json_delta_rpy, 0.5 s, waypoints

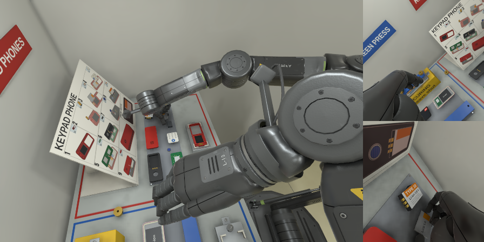R 600 -385 854, -30 -4 -95, 14 -99 -1, 29, tips 16 17 107, 16 77 108, 7 43 74, -9 40 66, -22 39 59. L 501 79 1157, 0 0 -100, -100 0 0, 96, tips 15 12 123, 21 -106 124, 4 -106 125, -13 -107 122, -28 -104 102. Base. Camera 526 195 1470, -1 -67 -74, -100 4 -3

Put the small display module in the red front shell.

{"right": {"grip": 0.21, "thumb": {"thumb_x": 0.7, "thumb_y": 3.5, "thumb_z": -0.8}, "index": {"index_x": 0.3, "index_y": -6.1, "index_z": -0.9}, "middle": {"middle_x": 0.0, "middle_y": 0.0, "middle_z": 0.1}, "ring": {"ring_x": 0.0, "ring_y": 0.0, "ring_z": 0.1}, "little": {"little_x": 0.1, "little_y": 0.0, "little_z": 0.0}}, "left": {"position": {"x": -0.2, "y": 0.0, "z": 0.1}, "rotation": {"roll": 0.1, "pitch": 0.0, "yaw": 0.0}}, "base": {"forward": 0.1, "left": 0.2, "turn_left": 0.0}}
